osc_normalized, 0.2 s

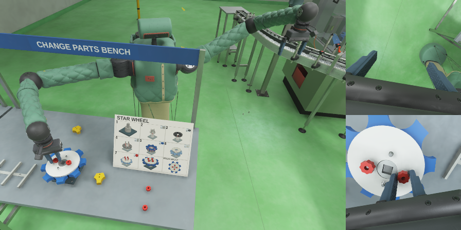R 702 -557 113, 0 0 -100, 23 -97 0, 28. L 418 738 515, 0 0 -100, 0 -100 0, 110. Base. Camera 1390 -73 970, -74 12 -66, 14 99 3

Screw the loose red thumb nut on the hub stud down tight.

[0.000, 0.000, 0.000, 0.000, 0.000, 0.000, 0.22, 0.000, 0.000, 0.000, 0.000, 0.000, 0.000, -1.00, 0.000, 0.000, 0.000]
